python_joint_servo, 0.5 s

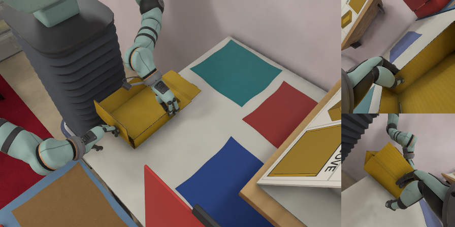R joints 49 51 -68 68 -54 63 63, 474 -181 53, 0 37 -93, 2 93 37, 48, tips 13 9 105, 18 70 106, 3 70 105. L joints 35 12 -46 84 12 -83 89, 531 35 43, 22 1 -97, -97 -8 -22, 0, tips 12 -36 103, 18 -44 105, 4 -46 105. Torso joints 313. Base. Camera 915 -334 780, -42 41 -81, 71 71 -1
right.servo_j([0.861, 0.894, -1.181, 1.192, -0.946, 1.108, 1.094])
right.gripper.move(0.048)
right.move_thumb(0.013, 0.009, 0.105)
right.move_index(0.018, 0.070, 0.106)
right.move_middle(0.003, 0.070, 0.105)
left.servo_j([0.615, 0.209, -0.809, 1.472, 0.203, -1.454, 1.545])
left.gripper.move(0.000)
left.move_thumb(0.012, -0.036, 0.103)
left.move_index(0.018, -0.044, 0.105)
left.move_middle(0.004, -0.046, 0.105)
torso.move(0.313)
base.move(0.000, 0.000, 0.000)

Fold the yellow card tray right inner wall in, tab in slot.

right.servo_j([0.848, 0.884, -1.132, 1.239, -0.897, 1.099, 1.096])
right.gripper.move(0.043)
right.move_thumb(0.012, 0.011, 0.104)
right.move_index(0.018, 0.067, 0.105)
right.move_middle(0.003, 0.070, 0.106)
left.servo_j([0.616, 0.209, -0.813, 1.461, 0.201, -1.445, 1.546])
left.move_thumb(0.019, -0.069, 0.082)
left.move_index(0.015, -0.018, 0.088)
left.move_middle(0.005, -0.031, 0.096)
